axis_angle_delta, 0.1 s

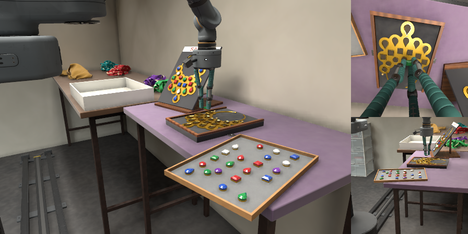R 644 107 79, -1 0 -100, -77 64 1, 19. Camera 98 -652 325, 46 84 -30, 87 -49 -3

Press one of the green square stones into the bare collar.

position: 0.3 4.1 -0.2; rotation: 0.24 -0.02 -0.97 2.1; gripper: 1.3
